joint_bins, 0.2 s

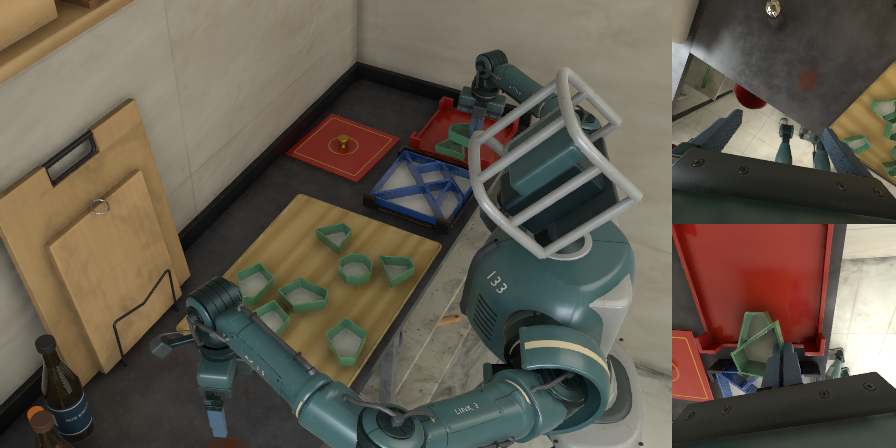R joints 110 120 -100 69 -98 89 51, 118 -754 89, 9 -2 -100, -98 19 -9, 2. L joints 116 40 -103 79 108 -97 38, 522 246 271, 0 0 -100, 0 -100 0, 110. Torso joints 318. Base. Camera 268 980 1301, 9 -74 -66, -99 -12 0

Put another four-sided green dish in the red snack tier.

129 126 135 91 124 127 114 0 128 128 128 128 128 128 128 255 128 128 128 128
